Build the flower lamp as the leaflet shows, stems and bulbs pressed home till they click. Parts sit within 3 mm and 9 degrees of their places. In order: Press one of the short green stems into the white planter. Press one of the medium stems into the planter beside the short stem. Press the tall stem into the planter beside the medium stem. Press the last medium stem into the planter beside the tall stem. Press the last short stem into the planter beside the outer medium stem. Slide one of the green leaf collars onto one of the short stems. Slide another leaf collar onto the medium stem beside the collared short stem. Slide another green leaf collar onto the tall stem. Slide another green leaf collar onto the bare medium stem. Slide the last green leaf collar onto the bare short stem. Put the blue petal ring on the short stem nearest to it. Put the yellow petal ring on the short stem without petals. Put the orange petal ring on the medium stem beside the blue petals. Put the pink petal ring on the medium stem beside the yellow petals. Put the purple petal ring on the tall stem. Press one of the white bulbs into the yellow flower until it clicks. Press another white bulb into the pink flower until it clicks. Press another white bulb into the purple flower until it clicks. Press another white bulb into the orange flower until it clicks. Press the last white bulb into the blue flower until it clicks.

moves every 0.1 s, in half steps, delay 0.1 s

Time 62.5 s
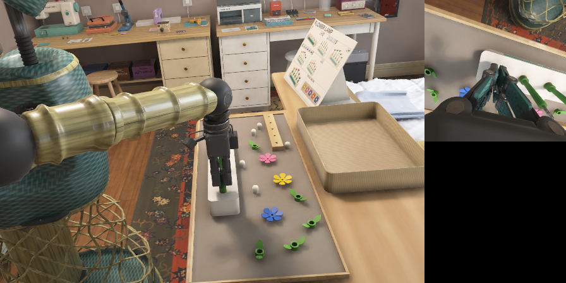C529 R491643457501600500499500600003e417560367

R500508500
R500498500
R500496502
hold
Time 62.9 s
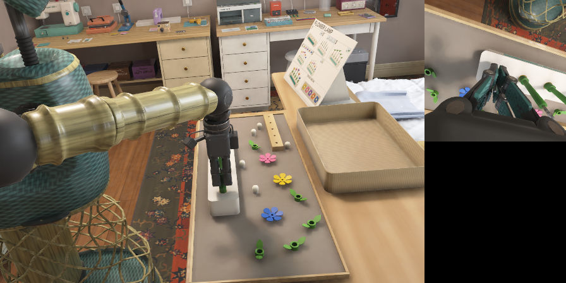C529 R491643457500600500499500600003e416560367

hold
R500498502
R500500502500500500519
hold
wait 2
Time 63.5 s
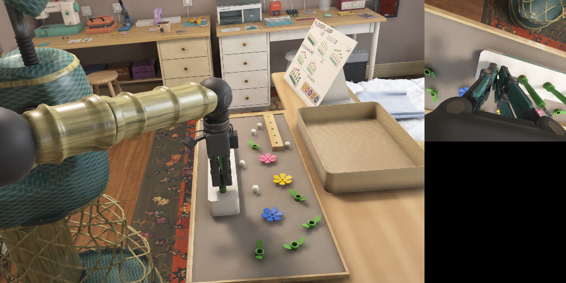C529 R491643458500600500499500600020e417560367

hold
R500500502
hold
hold
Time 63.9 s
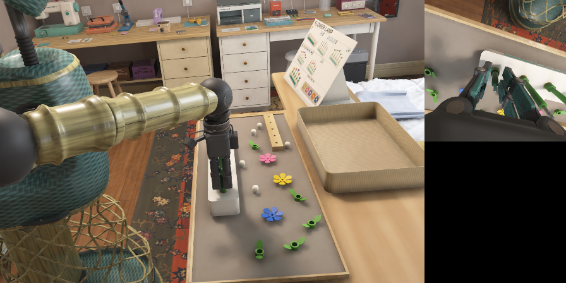C529 R491643457500600500499500600025e416560367

hold
R500470500
R500440500500502500500
R500432500500514500500
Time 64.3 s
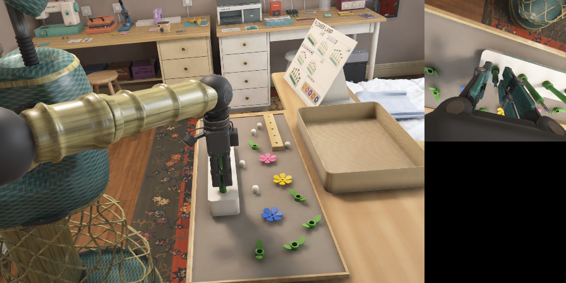C529 R492639457500600500499500600025e416560367

R503442496500528500503
R504458490500536502500
R507468483500538500500
R509480479500538500500
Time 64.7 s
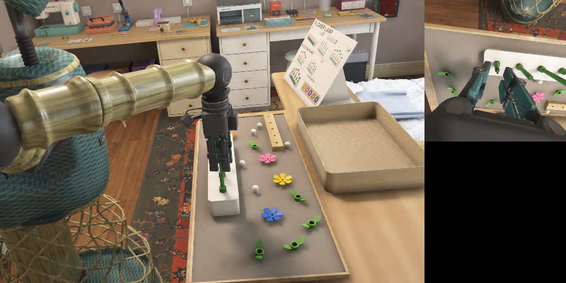C529 R492627456500600500520500598028e412555367

R510488475500540500500
R513498470498540502500
R516504466498538500500
R516512464500538500500
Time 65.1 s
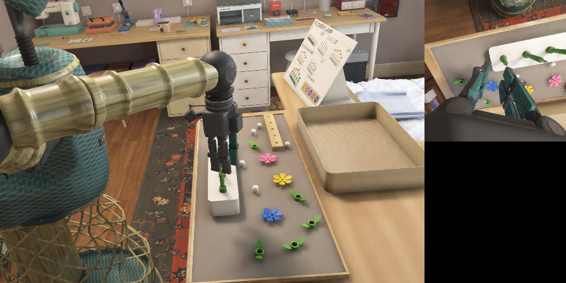C529 R495625449500600500548500588028e409554366

R515518460500538500503
R517522458500538500500
R517526458500538500500
R517526458498538500500
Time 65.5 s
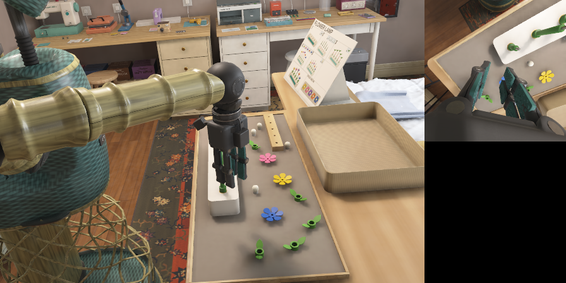C529 R499630441500600501571500570031e407557364

R517526458498538500500
R519524458498538500500
R517526458500538500500
R519528454500538498500
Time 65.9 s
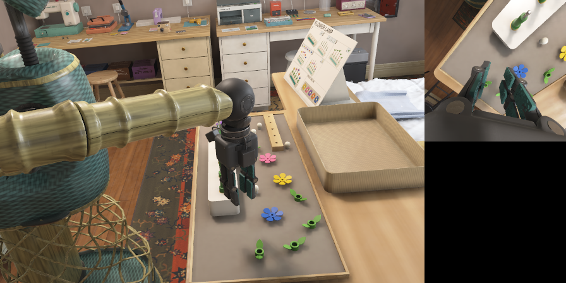C529 R503636431500600500588500547031e406559362

R520530451498536498503
R521534445498536500500
R523538445500538500500
R520538451500540500500
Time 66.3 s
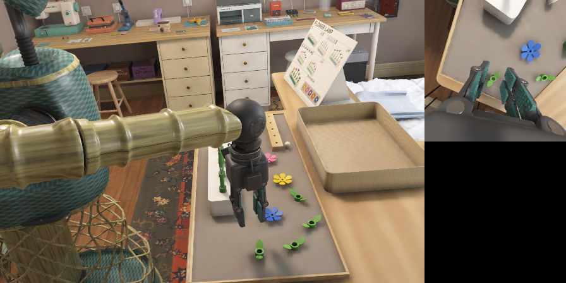C529 R507643420500600500598500521034e405563360

R517534458498538500500
R511530471498536500500
R506524485500532498500
R503514494500518498500
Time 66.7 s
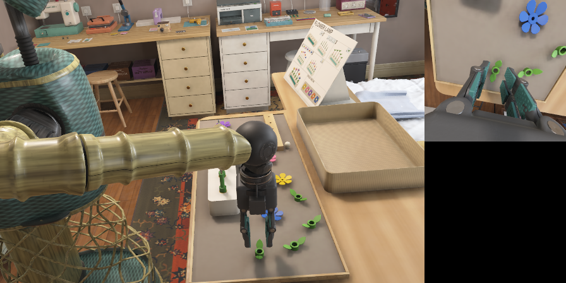C529 R511650412499600500600501492034e406565360

hold
hold
hold
hold
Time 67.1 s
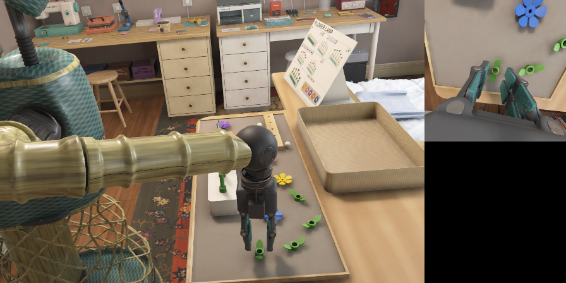C529 R511652411500600500599500487034e406566359

hold
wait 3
R500512502
R500524502
R500534500
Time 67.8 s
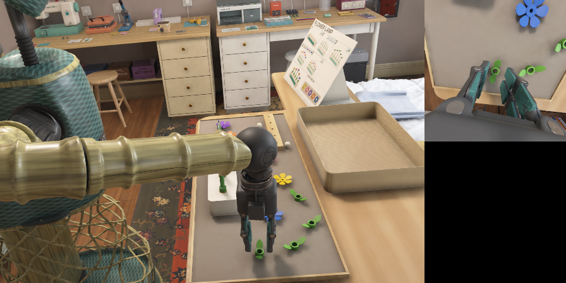C529 R511654411500600500599500487034e406566359

R500536500
R500526502
R500510502
hold
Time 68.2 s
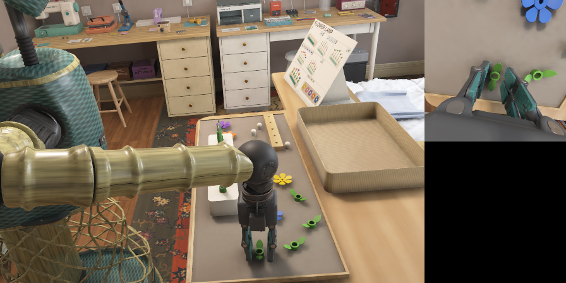C529 R511660411500600500599500487034e408568359

R498500502500500500466
R500500502
hold
hold
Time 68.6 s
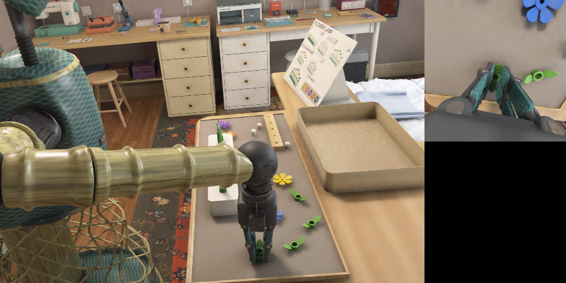C529 R511660411500600500599500487016e408568359

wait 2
R500474500
R500450502
R496442510500492500500
R491448521498482500500
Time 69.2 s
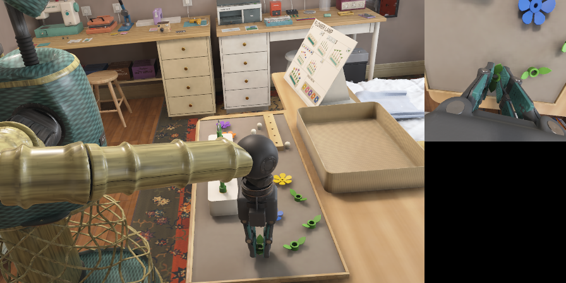C529 R511655411500600501599500487016e407567359

R483448546498476500500
R473446569500472502500
R469444580500470502500
R467450582500470502500
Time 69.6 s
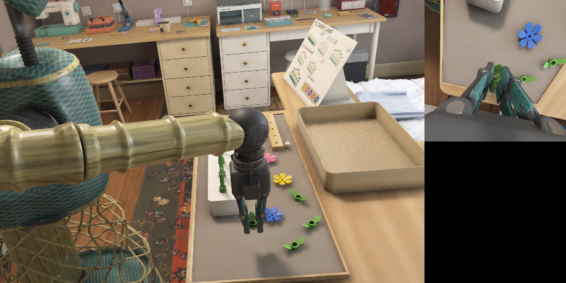C529 R507643420501600500600499504016e405562361

R467454580502468500500
R469456578502466500500
R469456578502468502500
R470458576500472502500
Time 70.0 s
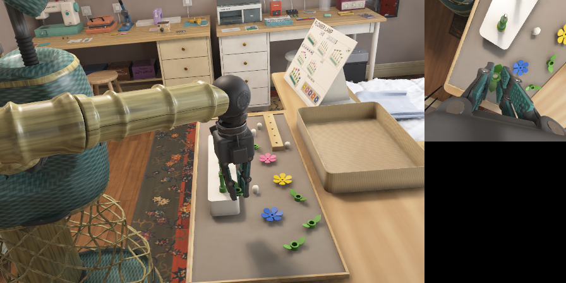C529 R500633437501600500596499528016e406556364

R473466569500476500500
R476476559502478500500
R480488547502478502500
R486496538502478502500
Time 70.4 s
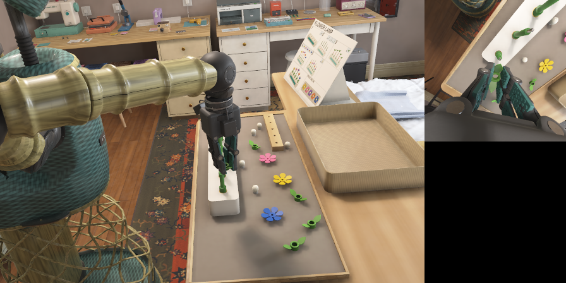C529 R494625452501600499589500546016e409549369

R492504525502482500500
R496510512500488500500
R497508504500494500500
R500502502
